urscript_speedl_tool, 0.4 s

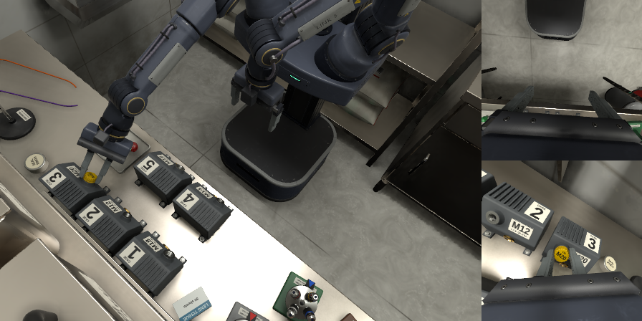R -307 767 373, -45 70 -55, -89 -40 23, 29. L 89 676 520, 0 100 0, 77 0 -64, 110. Camera 840, 7 87 49, 100 -8 0

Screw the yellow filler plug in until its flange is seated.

speedl(in_tool([0.001, 0.001, 0.001, 0.00, -0.01, 1.20]), a=5) # right
rq_move(254) # right
speedl(in_tool([0.001, 0.000, 0.000, 0.00, 0.00, 0.00]), a=5) # left
rq_move(0) # left
